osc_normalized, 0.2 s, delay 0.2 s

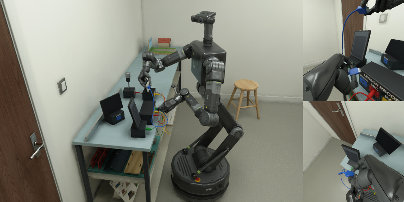R 439 125 321, -37 70 -61, 88 6 -47, 6, tips 17 33 124, 15 62 125, 7 45 63, -10 43 55, -22 42 51. L 370 123 115, 68 -19 -70, -56 -76 -33, 5, tips 16 -33 106, 19 -61 109, 7 -45 63, -10 -43 56, -22 -41 51. Base. Camera 592 1742 1078, -9 -88 -47, -99 13 -5

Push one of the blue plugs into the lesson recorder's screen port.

[0.009, 0.028, -0.234, 0.008, 0.013, 0.052, 1.00, -0.006, -0.090, 0.044, -0.009, 0.082, 0.045, 0.000, -0.001, -0.008, 0.000, 0.000, 0.000, 0.000, 0.000, 0.000, -0.023, 0.001, -0.120, -0.065, 0.149, 0.111, 1.00, 0.000, 0.000, 0.000, 0.000, 0.000, 0.000, 0.000, 0.000, 0.000, 0.000, 0.000, 0.000, 0.000, 0.000, 0.000, 0.000, 0.000, 0.000]
